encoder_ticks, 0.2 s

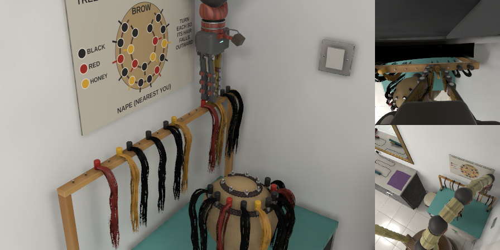R joints 6 47 24 59 0 50 -15, 766 -79 1084, 0 0 -100, 16 -99 0, 20. Torso joints 477. Base. Camera 15 746 1543, 64 -62 -45, -70 -72 0
2118,2580,2316,2723,2046,2619,1873,20,477,0,0,2048

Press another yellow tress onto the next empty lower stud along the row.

2118,2580,2318,2724,2046,2616,1873,20,477,0,0,2048
